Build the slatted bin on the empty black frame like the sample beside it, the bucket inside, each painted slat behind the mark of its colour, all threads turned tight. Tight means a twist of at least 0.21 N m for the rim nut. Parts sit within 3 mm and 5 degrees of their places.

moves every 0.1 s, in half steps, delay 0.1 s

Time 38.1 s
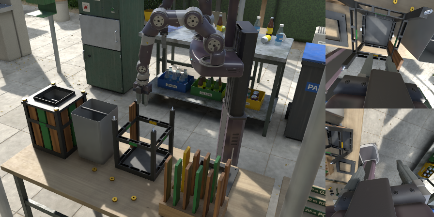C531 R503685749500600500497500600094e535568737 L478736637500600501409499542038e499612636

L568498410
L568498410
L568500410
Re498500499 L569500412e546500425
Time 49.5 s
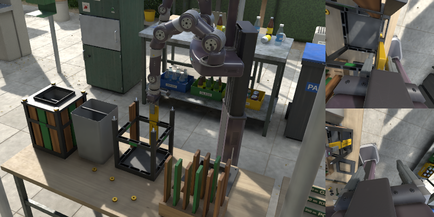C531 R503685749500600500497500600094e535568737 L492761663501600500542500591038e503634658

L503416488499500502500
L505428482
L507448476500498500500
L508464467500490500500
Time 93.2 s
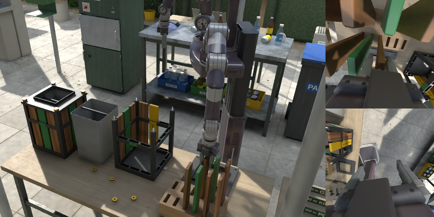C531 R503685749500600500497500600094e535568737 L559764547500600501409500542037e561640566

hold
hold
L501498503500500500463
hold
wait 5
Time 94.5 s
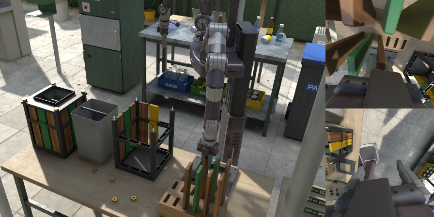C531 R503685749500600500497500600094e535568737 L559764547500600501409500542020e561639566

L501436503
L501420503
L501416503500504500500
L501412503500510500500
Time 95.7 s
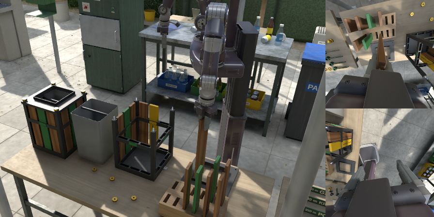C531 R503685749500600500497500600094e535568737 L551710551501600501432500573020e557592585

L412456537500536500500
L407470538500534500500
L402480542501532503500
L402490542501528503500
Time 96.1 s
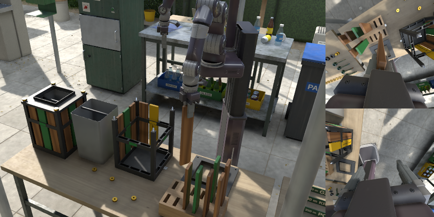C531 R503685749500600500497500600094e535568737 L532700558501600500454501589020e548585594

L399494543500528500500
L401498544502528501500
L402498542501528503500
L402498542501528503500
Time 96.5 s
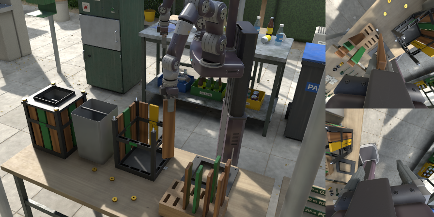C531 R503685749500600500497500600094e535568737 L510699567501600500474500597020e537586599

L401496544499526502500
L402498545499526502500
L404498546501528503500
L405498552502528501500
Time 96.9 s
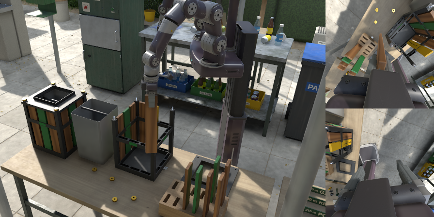C531 R503685749500600500497500600094e535568737 L489700576501600499494501600020e526589603

L412500559501528503500
L420504569501528503500
L428506579499528502500
L433506585499528502500
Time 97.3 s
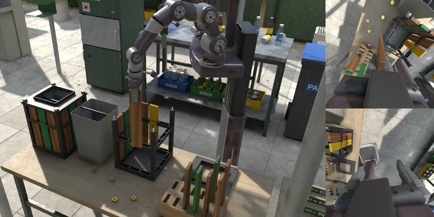C531 R503685749500600500497500600094e535568737 L469701589501600500515500599020e515594609

L435506586501526503500
L442506579502524501500
L451506569502522501500
L463504552502518501500
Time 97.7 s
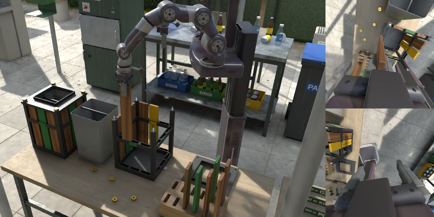C531 R503685749500600500497500600094e536568737 L455702606501600499534500594020e507599619

L475502534499510502500
L490500518499506502500
L497498508
hold
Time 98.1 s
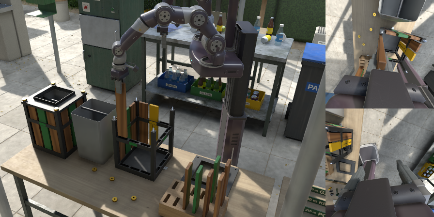C531 R503685749500600500497500600094e536568737 L449704615501600499542501591020e503602623

hold
hold
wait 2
L504496498
hold
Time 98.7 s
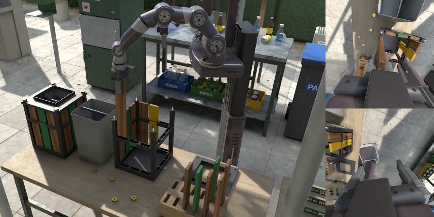C531 R503685749500600500497500600094e536568737 L449704615501600499542501591020e503603623

hold
hold
L504506501
L504514501
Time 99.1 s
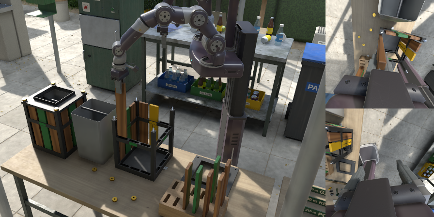C531 R503685749500600500497500600094e536568737 L449704614501600499542501591020e503603623

L504524501
L503532499
L503544499
L501556498
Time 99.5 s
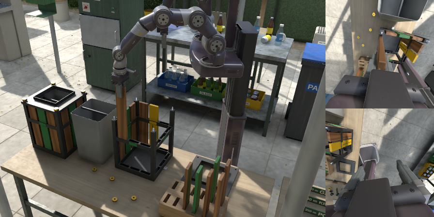C531 R503685749500600500497500600094e536568737 L450711614501600499542501591021e502606623

L503578499
L503596499
L503602499
L502602501
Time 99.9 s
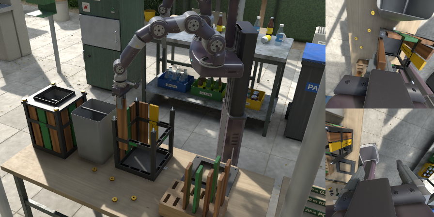C531 R503685749500600500497500600094e536568737 L450730614501600499543500591020e497619622

L503598499
L503586499500500500500
L504566501
L502550501
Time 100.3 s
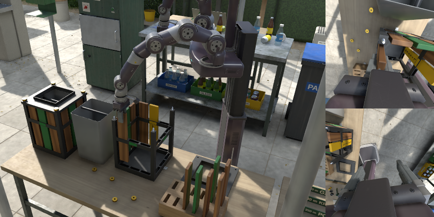C531 R503685749500600500497500600094e536568737 L450751614501600499543500591020e493637621

L502538501
L502532501
Re496500502 L503532499e507544500
L503532499
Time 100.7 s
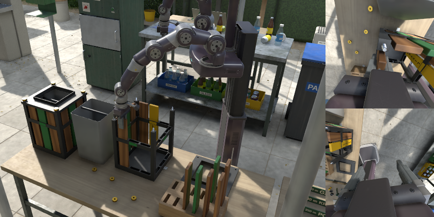C531 R503685749500600500497500600094e536568737 L450760614501600499543500591020e493647622

L503528499
L502520501
L502508501
hold
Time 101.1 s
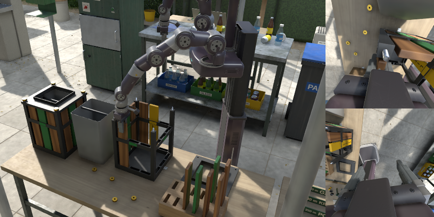C531 R503685749500600500497500600094e535568737 L450766614501600499542500591021e494655622

hold
hold
L503502499500500500517
hold
hold
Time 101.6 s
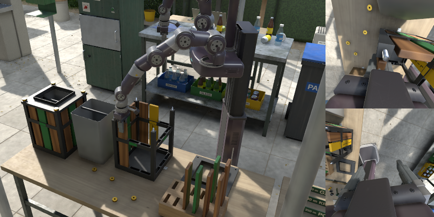C531 R503685749500600500497500600094e535568737 L450766614501600499542500591034e494655622

hold
L503492499
L503478499
L502456501
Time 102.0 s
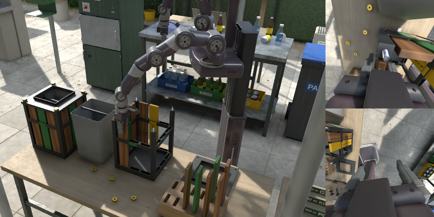C531 R503685749500600500497500600094e535568737 L450765614501600499542500591038e494655622

L502432501502500501500
L504416498
L510410492
L518424488500498500500
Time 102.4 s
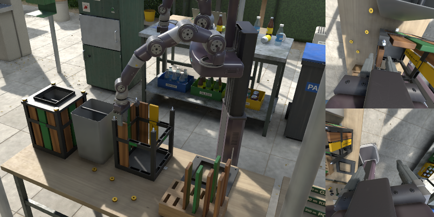C531 R503685749500600500497500600094e535568737 L450750614500600500543500590038e494641621

L520444485
L523462480501492498500
L529470471501480498500
L542478459501472498500
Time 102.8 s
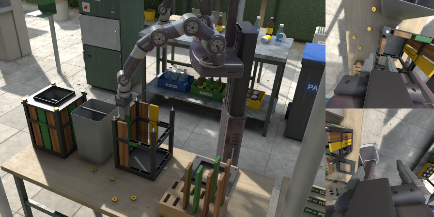C531 R503685749500600500497500600094e535568737 L454739610500600500538500593038e497628619

L558484445500468500500
L567490437500464500500
L570496432499462497500
L574498429499462497500
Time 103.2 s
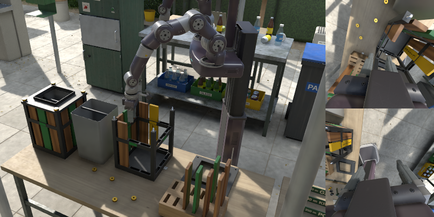C531 R503685749500600500497500600094e535568737 L467736598499600501513500599038e502621612

L573500431498464499500
L572498428498464499500
L573498431500464500500
L573498431501464498500
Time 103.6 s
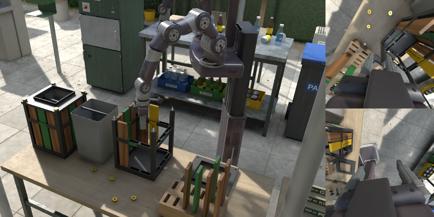C531 R503685749500600500497500600094e535568737 L482736583500600500486500599038e510617601

L574498429499464497500
L574498429498462499500
L572498428498462499500
L571498430498464499500
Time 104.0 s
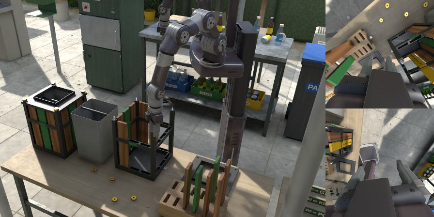C531 R503685749500600500497500600094e535568737 L498736567500600501459499591038e519616590

L573498431498464499500
L574498429498462499500
L572498428499464497500
L572498428499464497500
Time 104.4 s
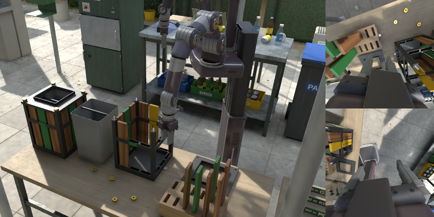C531 R503685749500600500497500600094e535568737 L513736552500600501435499576038e530616580

L573498431498464499500
L570498432498464499500
L566502438498466499500
L555508448498470499500
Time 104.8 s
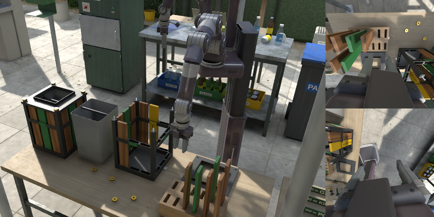C531 R503685749500600500497500600094e535568737 L528736537500600501417499556038e540618571

L538514465498474499500
L524524475498484499500
L519540482
L515556488
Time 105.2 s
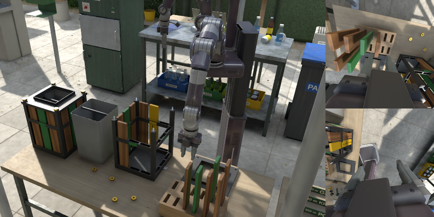C531 R503685749500600500497500600094e535568737 L536741530500600501409500542038e546624567

L509574494
L504578498
L500574500
L499558502
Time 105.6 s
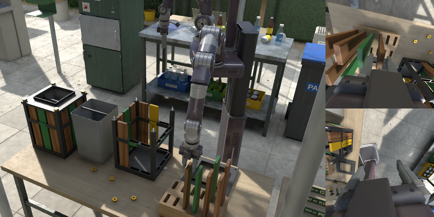C531 R503685749500600500497500600094e535568737 L538757528501600502409500542038e547638563

L499538504
L501518503
L501506503
hold
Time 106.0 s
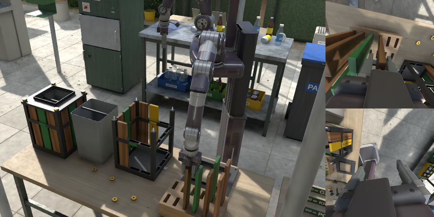C531 R503685749500600500497500600094e535568737 L537764528501600501409500542038e547647563

hold
hold
L501498503500498500500
L501498503500498500463
hold
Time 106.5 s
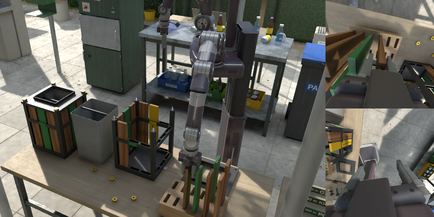C531 R503685749500600500497500600094e535568737 L537765528501600501409500542038e547648563

hold
hold
L502494501
L502484501
L502466501
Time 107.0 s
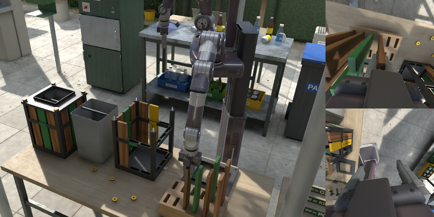C531 R503685749500600500497500600094e535568737 L537764528501600501409500542020e547647563

L501442503
L501424503500502500500
L501414503500504500500
L501410503500508500500
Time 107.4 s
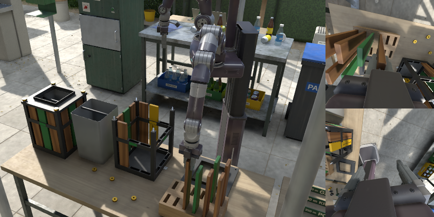C531 R503685749500600500497500600094e535568737 L537752528501600500410500543020e547637564

L501402503500518500500
L499394504500528500500
L497390515500532500500
L494394527500534500500
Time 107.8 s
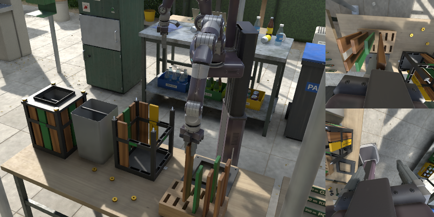C531 R503685749500600500497500600094e535568737 L537730529501600500417500556020e548618567

L489400538500538500500
L485408550500538500500
L481422567500538500500
L478434579501540498500
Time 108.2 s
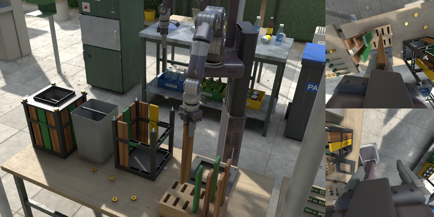C531 R503685749500600500497500600094e535568737 L534710538500600500435501576020e548599577

L473450590503538499500
L472464599502536501500
L471476604500536500500
L470488605503534499500
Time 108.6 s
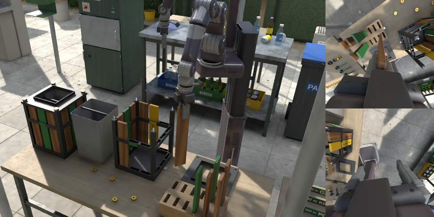C531 R503685749500600500497500600094e535568737 L528700557500600499459501591020e547587592

L469494607503532499500
L469496607503530499500
L469498607503530499500
L471498608502530501500
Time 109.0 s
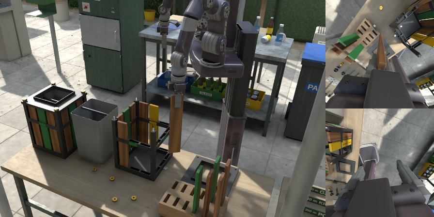C531 R503685749500600500497500600094e535568737 L521699580501600500482501598020e544582605

Re500502500 L471498608502530501500e474482545
L470498610503530499500e470486545
L469498607503530499500e475494551
L467498606502530501500
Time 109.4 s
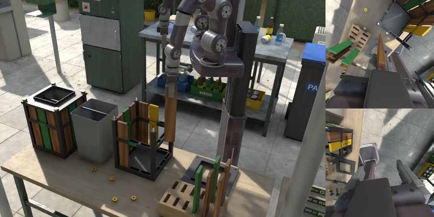C531 R503685749500600500497500600094e535568737 L514699603501600499504501600020e539578616

L469496607502530501500
L471496608503530499500
L471498608503530499500
L475500606502530501500
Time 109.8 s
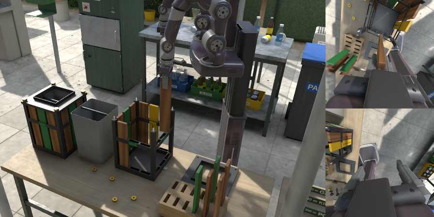C531 R503685749500600500497500600094e535568737 L507699626501600499526501596020e535578628

L486504596502524501500
L498506585502518501500
L512510575503510499500
L519512566
